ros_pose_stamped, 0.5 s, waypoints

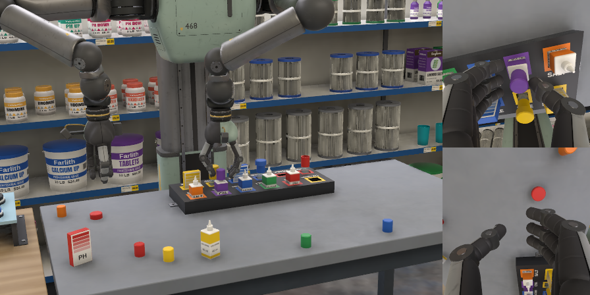R 286 -361 137, 1 0 -100, -100 0 -1, 28, tips 0 -24 145, 23 22 147, 0 22 146, -23 22 146. L 267 -27 100, 0 0 -100, -28 -96 0, 35, tips 0 27 145, 23 -25 146, 0 -26 147, -23 -25 146. Base. Camera 1869 -569 608, -92 31 -25, 33 94 -3
right_pose: {position: {x: 0.2855, y: -0.3612, z: 0.1372}, orientation: {x: -0.708, y: 0.706, z: -0.003, w: 0.004}}
right_gripper: {position: 0.0281}
right_thumb: {thumb_x: 0.0000, thumb_y: -0.0236, thumb_z: 0.1448}
right_index: {index_x: 0.0230, index_y: 0.0224, index_z: 0.1466}
right_middle: {middle_x: 0.0000, middle_y: 0.0221, middle_z: 0.1464}
right_ring: {ring_x: -0.0230, ring_y: 0.0217, ring_z: 0.1463}
left_pose: {position: {x: 0.2666, y: -0.0269, z: 0.0999}, orientation: {x: 0.990, y: -0.144, z: 0.002, w: 0.002}}
left_gripper: {position: 0.0350}
left_thumb: {thumb_x: 0.0000, thumb_y: 0.0270, thumb_z: 0.1449}
left_index: {index_x: 0.0230, index_y: -0.0250, index_z: 0.1463}
left_middle: {middle_x: 0.0000, middle_y: -0.0257, middle_z: 0.1469}
left_ring: {ring_x: -0.0230, ring_y: -0.0254, ring_z: 0.1464}
base: {forward: 0.0000, left: 0.0000, turn_left: 0.000}

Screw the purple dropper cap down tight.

right_pose: {position: {x: 0.2855, y: -0.3613, z: 0.1369}, orientation: {x: -0.707, y: 0.707, z: -0.002, w: 0.007}}
right_thumb: {thumb_x: 0.0000, thumb_y: -0.0235, thumb_z: 0.1449}
right_index: {index_x: 0.0230, index_y: 0.0228, index_z: 0.1465}
right_ring: {ring_x: -0.0230, ring_y: 0.0219, ring_z: 0.1463}
left_pose: {position: {x: 0.2667, y: -0.0277, z: 0.0995}, orientation: {x: 0.905, y: 0.426, z: -0.001, w: 0.002}}
left_thumb: {thumb_x: 0.0000, thumb_y: 0.0279, thumb_z: 0.1450}
left_index: {index_x: 0.0230, index_y: -0.0253, index_z: 0.1464}
left_middle: {middle_x: 0.0000, middle_y: -0.0263, middle_z: 0.1467}
left_ring: {ring_x: -0.0230, ring_y: -0.0255, ring_z: 0.1464}
base: {forward: -0.0003, left: 0.0001, turn_left: -0.001}
